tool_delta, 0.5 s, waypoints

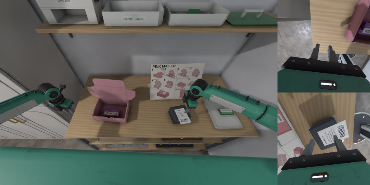R 323 647 374, -1 100 0, -4 0 -100, 64. L -455 631 333, 0 100 -1, 99 0 -12, 28. Base. Head 2 52. Camera 778, 0 79 61, 100 0 0

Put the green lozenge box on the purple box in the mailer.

R641478507500500499500 L500500500 B500500500 E500500
